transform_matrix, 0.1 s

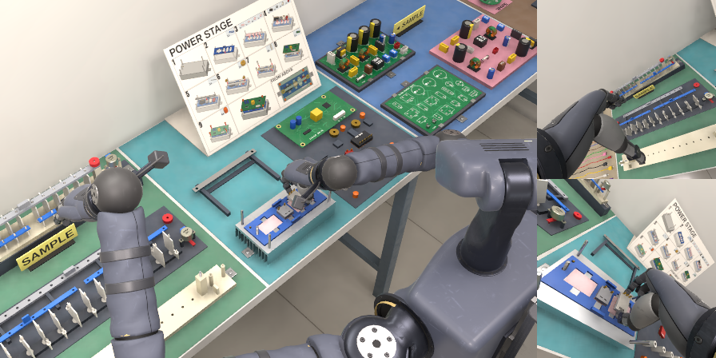R 533 -55 78, 9 -11 -99, 99 6 8, 20, tips 15 23 124, 15 71 125, 6 45 62, -10 42 56, -22 42 51. L 540 421 352, 0 0 -100, -99 -17 0, 96, tips 15 12 123, 21 -106 124, 4 -106 125, -13 -107 122, -28 -104 102. Base. Camera -208 688 1333, 49 -44 -75, -65 -76 1
right matrix: -0.046 0.995 0.090 0.533 0.993 0.056 -0.108 -0.055 -0.113 0.084 -0.990 0.078; gripper: 0.020; thumb: 0.015 0.023 0.124; index: 0.015 0.071 0.125; middle: 0.006 0.045 0.062; ring: -0.010 0.042 0.056; little: -0.022 0.042 0.051
left matrix: 0.168 -0.986 0.000 0.540 -0.986 -0.168 0.001 0.421 -0.001 0.000 -1.000 0.352; gripper: 0.096; thumb: 0.015 0.012 0.123; index: 0.021 -0.106 0.124; middle: 0.004 -0.106 0.125; ring: -0.013 -0.107 0.122; little: -0.028 -0.104 0.102
base: 0.000 0.000 0.000

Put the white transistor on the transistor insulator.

right matrix: -0.047 0.995 0.090 0.533 0.993 0.056 -0.106 -0.055 -0.110 0.084 -0.990 0.073; gripper: 0.005; thumb: 0.016 0.032 0.122; index: 0.016 0.061 0.123; ring: -0.010 0.041 0.057; little: -0.021 0.041 0.051
left matrix: 0.167 -0.986 0.000 0.540 -0.986 -0.167 0.001 0.421 -0.001 0.000 -1.000 0.353
